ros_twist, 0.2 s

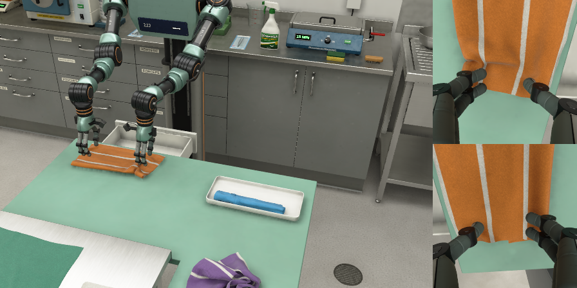R 644 -109 895, 3 3 -100, 100 0 3, 57, tips 0 -38 146, 12 36 146, -12 37 146. L 639 119 894, 3 -4 -100, -100 0 -3, 50, tips 0 34 145, 12 -33 147, -12 -33 147. Base. Camera 1928 765 1884, -80 -23 -55, -28 96 1

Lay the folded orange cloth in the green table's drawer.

right_twist: {linear: {x: -0.001, y: -0.003, z: -0.031}, angular: {x: 0.00, y: 0.00, z: 0.00}}
right_gripper: {position: 0.058}
right_thumb: {thumb_x: 0.000, thumb_y: 0.000, thumb_z: 0.000}
right_index: {index_x: 0.000, index_y: 0.000, index_z: 0.000}
right_middle: {middle_x: 0.000, middle_y: 0.000, middle_z: 0.000}
left_twist: {linear: {x: -0.004, y: -0.002, z: -0.027}, angular: {x: 0.00, y: 0.00, z: 0.00}}
left_gripper: {position: 0.050}
left_thumb: {thumb_x: 0.000, thumb_y: 0.000, thumb_z: 0.000}
left_index: {index_x: 0.000, index_y: 0.000, index_z: 0.000}
left_middle: {middle_x: 0.000, middle_y: 0.000, middle_z: 0.000}
cmd_vel: {linear: {x: 0.000, y: 0.000}, angular: {z: 0.00}}
